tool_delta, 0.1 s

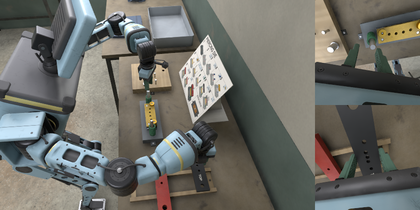R 155 852 438, 0 100 0, 99 0 10, 52. L -52 773 829, 1 100 0, -32 1 -95, 39. Base. Camera 1757, -1 75 67, 100 1 0

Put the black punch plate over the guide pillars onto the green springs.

R550472479500500500490 L494442506499499480500
